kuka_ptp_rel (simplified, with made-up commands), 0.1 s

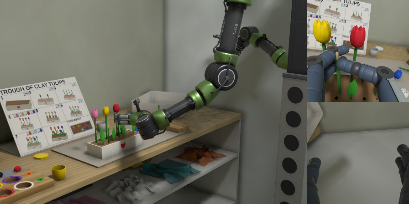R joints 4 -12 130 0 -75 0, 572 -253 372, 99 -7 -12, 12 0 99, 126, tips 0 -75 146, 12 74 147, -12 74 147. L joints 64 4 61 86 -98 -20, 464 489 155, 99 8 -8, 9 -99 7, 0, tips 0 -21 123, 12 -23 148, -12 -26 149. Torso joints 776. Base. Camera -872 1472 611, 73 -64 -23, -66 -75 0

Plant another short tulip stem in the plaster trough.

R: PTP_REL {A1 0.00, A2 -0.05, A3 0.06, A4 0.00, A5 0.00, A6 0.00}
L: PTP_REL {A1 0.64, A2 0.25, A3 -0.59, A4 -0.32, A5 -0.55, A6 -0.40}
